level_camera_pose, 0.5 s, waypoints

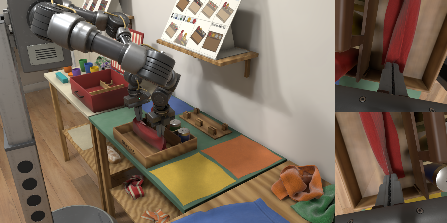R -55 741 1299, -7 98 19, 84 -4 54, 2. L -159 742 1457, 7 100 -5, -84 4 -55, 2. Base. Camera 842, -1 44 90, 100 3 0
R486685575493598519584496554002 L460685614507600495416504445002 B500500500

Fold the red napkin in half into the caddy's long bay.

R481690571489598518585499553001 L455690611505600493416500446001 B500500499
